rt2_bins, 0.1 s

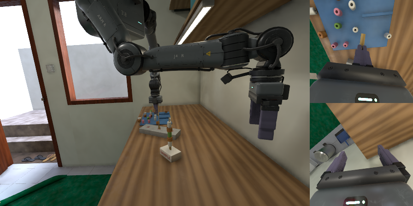R 570 -190 234, 0 0 -100, 0 100 0, 94. L 41 327 98, 0 6 -100, 99 12 0, 2. Base. Camera 459 -632 394, -40 89 -21, 92 40 -6

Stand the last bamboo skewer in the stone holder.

0 128 128 128 128 128 128 0 128 114 130 114 126 122 254 128 128 128
